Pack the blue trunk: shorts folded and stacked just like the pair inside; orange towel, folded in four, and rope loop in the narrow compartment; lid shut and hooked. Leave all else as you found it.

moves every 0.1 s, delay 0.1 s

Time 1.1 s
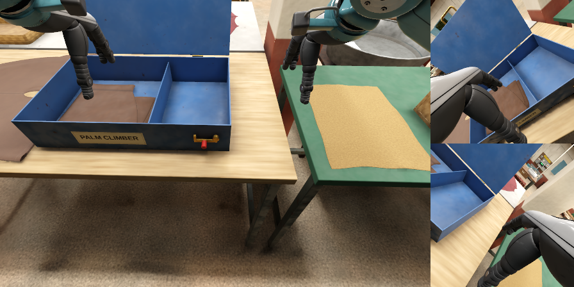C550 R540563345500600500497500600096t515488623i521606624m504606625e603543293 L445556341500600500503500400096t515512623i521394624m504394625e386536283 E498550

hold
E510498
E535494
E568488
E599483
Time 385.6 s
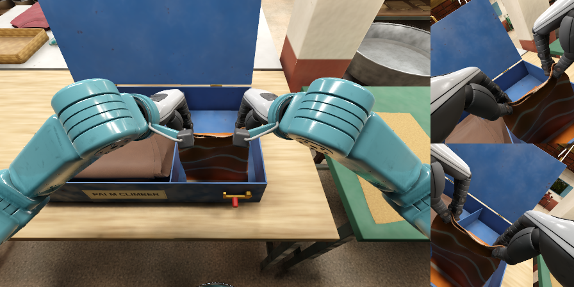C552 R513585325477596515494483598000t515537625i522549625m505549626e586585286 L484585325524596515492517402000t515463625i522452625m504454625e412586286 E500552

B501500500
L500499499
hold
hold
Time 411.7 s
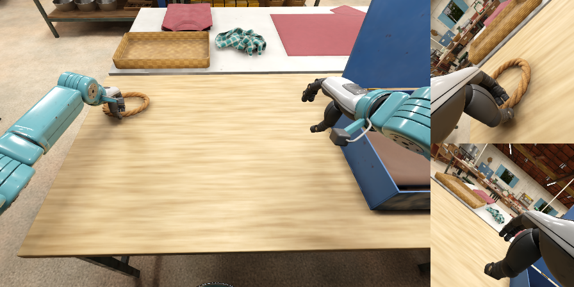C552 R554586339487592536493463593060t515509624i521584625m504584625e620574259 L416632388500600503509503400015t515469623i521440625m504439625e409577291 E500552

L502475496t501487496i500510497m500507498
L501472495t502485495i499511496e486493496
L502472494t503482495i499513496m500509497
L503473493501500500500t503480494i499514495m501510496
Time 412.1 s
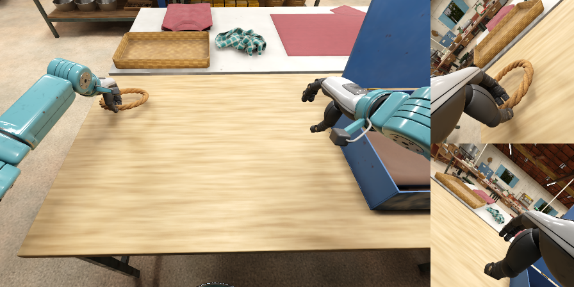C552 R554586339487592536493463593060t515509624i521584625m504584625e620574259 L416622387499600503509503400014t514468623i521440625m504439626e405576290 E500552

L504474491502501500500m501509496
L505473490502501500500t503480493i499515494m501510496
L506473489
L507474487502501500500
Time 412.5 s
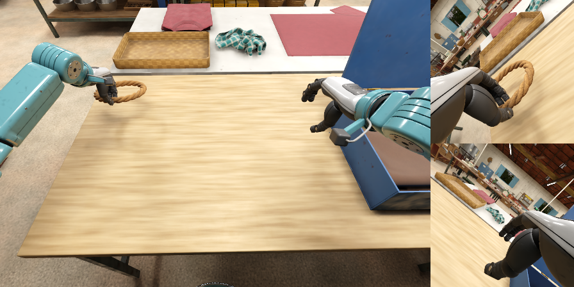C552 R554586339487592536493463593060t515509624i521584625m504584625e620574259 L418610383499600505508505400013t514468624i521440625m505439626e399574288 E500552

L508474486
L509475485502501500500
L510476484502501500500
L509477484502501500500
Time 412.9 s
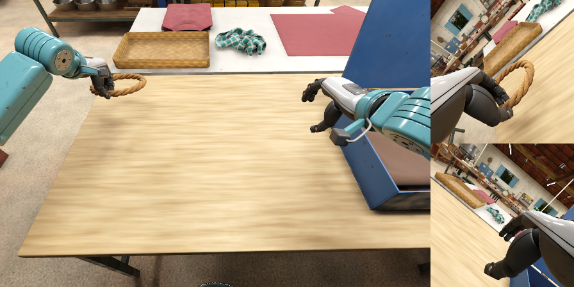C552 R554586339487592536493463593060t515509624i521584625m504584625e620574259 L422600377499600508507508401013t514468623i521440625m505440626e395573285 E500552

L510478484
L511480484501501500500
L511481484502501500500t504480493m500510495
L511482485502501500500e493495497
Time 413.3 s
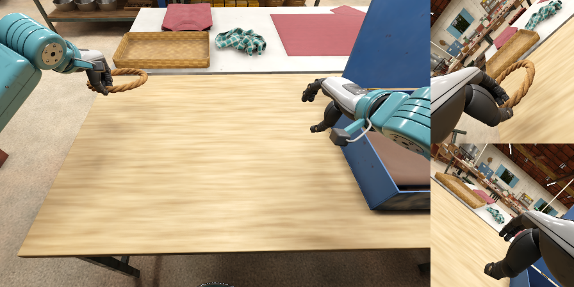C552 R554586339487592536493463593060t515509624i521584625m504584625e620574259 L426591370499600510506510401013t514468623i521440625m505439626e392572283 E500552

L512483485502501500500
L513483484502501500500
L515484484502501500500
L516484484502501500500
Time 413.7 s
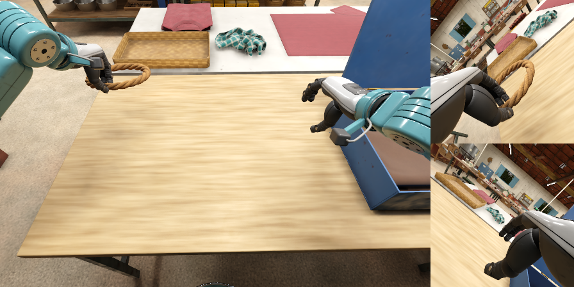C552 R554586339487592536493463593060t515509624i521584625m504584625e620574259 L431584363499599513504513401013t515468624i521440625m504440626e390570282 E500552

L517485483502502499500
L518485483
L518486483501501500500
L520486483502501500500
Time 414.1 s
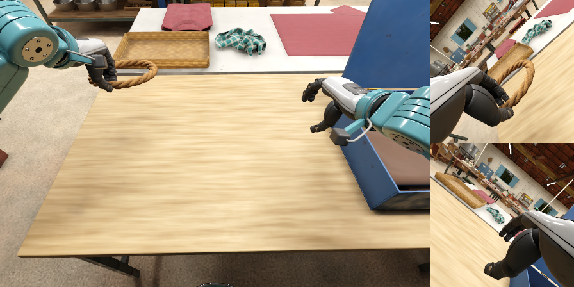C552 R554586339487592536493463593060t515509624i521584625m504584625e620574259 L438577356500599515503515401012t515468624i521441625m504440626e390569283 E500552

L521487482502501500500
L521488482502501500500
L522489482502502500500
L522490482
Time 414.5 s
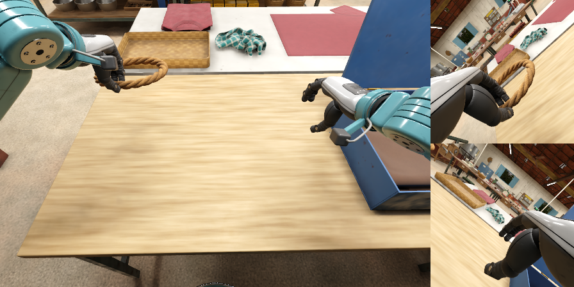C552 R554586339487592536493463593060t515509624i521584625m504584625e620574259 L447572349500598518501518402012t515468624i521441625m504440626e393569286 E500552

L521491483501501500500
L519493485502501500500
L515495489e505495506
L510497493e501493504
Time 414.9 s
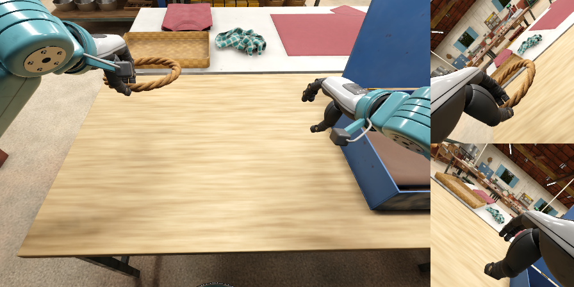C552 R554586339487592536493463593060t515509624i521584625m504584625e620574259 L455569342500598521499521402012t515468624i521441625m504440625e397569289 E500552

L505498496
hold
hold
hold
Lt504480493m500510495 B500499500
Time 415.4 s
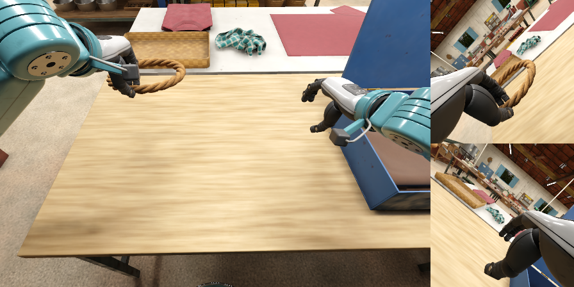C552 R554586339487592536493463593060t515509624i521584625m504584625e620574259 L457569341500598521499521402012t515468624i521441625m504440625e398567291 E500552

B500495500
B499490500
B499484500
B498479500
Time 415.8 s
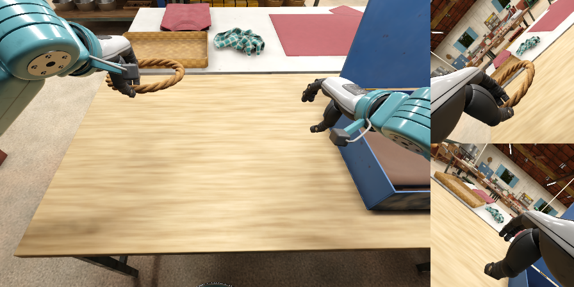C552 R554586339487592536493463593060t515509624i521584625m504584625e619574259 L457569341500598520499520402012t516468624i521441625m504440625e397567291 E500552

B498474500
B498469500
B497465500
B497460499
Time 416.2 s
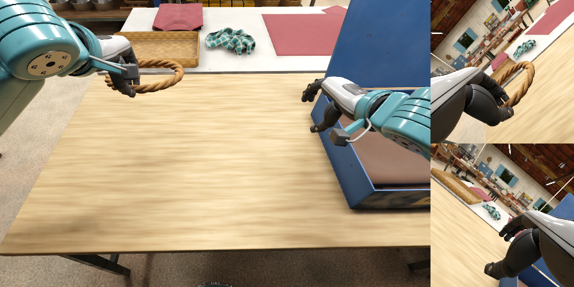C552 R554586339487592536493463593060t515509624i521584625m504584625e618574259 L457569341500598520499520402011t516467623i521441625m504441625e396567291 E500552

B497456499
B496452500
B496448500
B496444500
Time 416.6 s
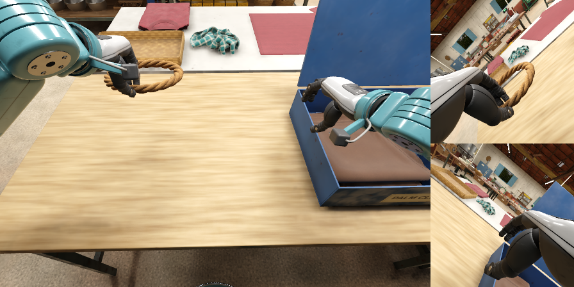C552 R554586339487592536493463593060t515509624i521584625m504584625e617574259 L457569341500598520499520402011t516467623i521441625m504441625e395567291 E500552

B496441500
B495438500
Lt502482494 B495435499
B495433499
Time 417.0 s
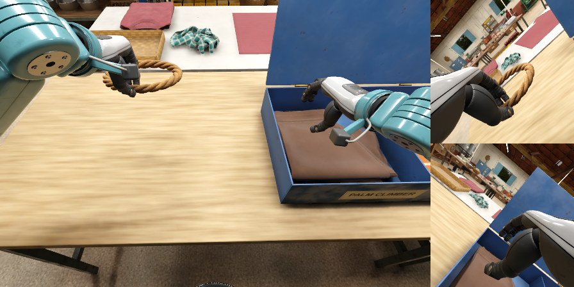C552 R554586339487592536493463593060t515509624i521584625m504584625e617574259 L457569341500598520499520402011t516467623i521441625m504441625e395567291 E500552

B495431500
B494429500
B494428499
B494428499
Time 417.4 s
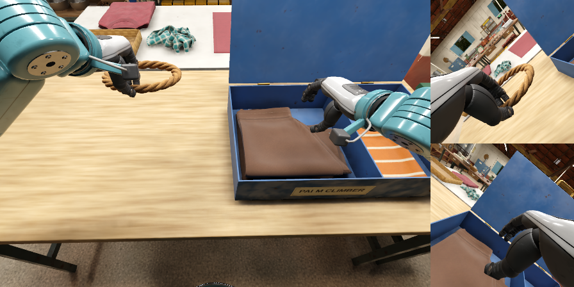C552 R554586339487592536493463593060t515509624i521584625m504584625e616574260 L457569341500598520499520402010t516466623i521441625m504441625e394567291 E500552

B495427500
B495427500
B495427500
B494428499
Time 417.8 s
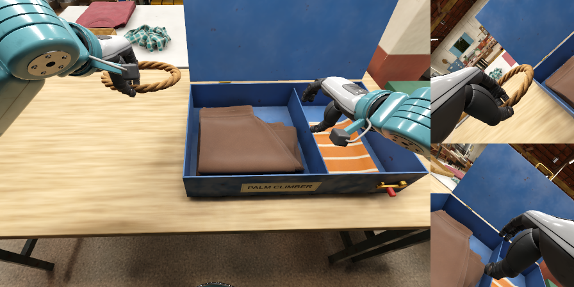C552 R554586339487592536493463593060t515509624i521584625m504584625e616574259 L457569341500598520499520402010t516466623i520441625m504442625e394567291 E500552

B494429499
B495431500
B495433500
B495435500
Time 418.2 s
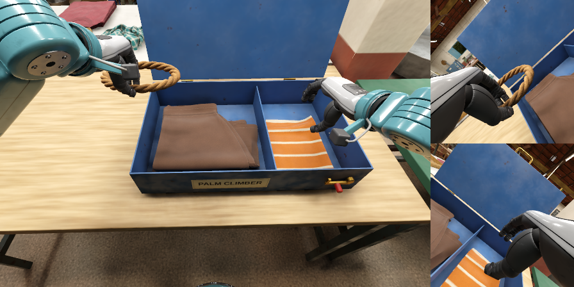C552 R554586339487592536493463593060t515509624i521584625m504584625e616574259 L457569341500598521499521402010t516466623i520441625m504442625e394567291 E500552

Lt501483494i500515494 B495437499
B495440499
B496443500
B496446500
